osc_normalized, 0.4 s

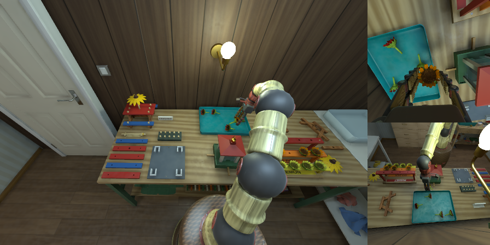R 563 -465 176, 11 14 -98, -83 55 -1, 56. Base. Camera 52 157 927, 62 -23 -74, -35 -94 0

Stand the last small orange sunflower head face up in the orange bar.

[-0.505, -0.236, 0.239, -0.163, 0.130, -0.158, 0.21, 0.000, 0.000, 0.000]
